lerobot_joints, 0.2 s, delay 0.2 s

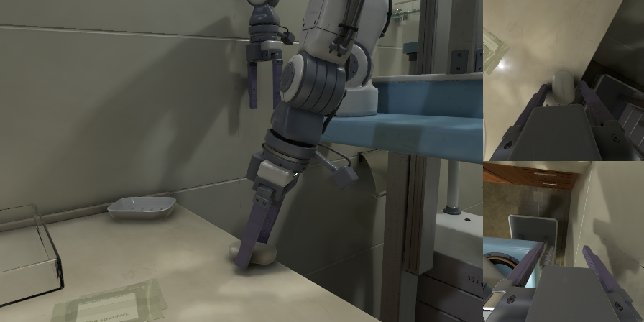R joints 57 -18 147 0 51 -57, 381 -337 205, 0 0 -100, 0 -100 0, 80. L joints -28 38 126 99 10 -127, 629 -48 19, 18 -29 -94, -84 -54 0, 66. Torso joints 680. Camera 919 361 248, -55 -81 -20, -83 56 -3
{"right_j1.pos": 56.5, "right_j2.pos": -17.7, "right_j3.pos": 146.7, "right_j4.pos": 0.0, "right_j5.pos": 51.1, "right_j6.pos": -56.5, "right_grip.pos": 100, "left_j1.pos": -28.0, "left_j2.pos": 37.9, "left_j3.pos": 126.1, "left_j4.pos": 98.9, "left_j5.pos": 10.0, "left_j6.pos": -126.9, "left_grip.pos": 82, "t1.pos": 679.7}

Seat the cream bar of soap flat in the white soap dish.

{"right_j1.pos": 56.5, "right_j2.pos": -17.7, "right_j3.pos": 146.7, "right_j4.pos": 0.0, "right_j5.pos": 51.2, "right_j6.pos": -56.5, "right_grip.pos": 100, "left_j1.pos": -28.0, "left_j2.pos": 37.9, "left_j3.pos": 126.0, "left_j4.pos": 98.9, "left_j5.pos": 10.0, "left_j6.pos": -126.9, "left_grip.pos": 50, "t1.pos": 679.7}
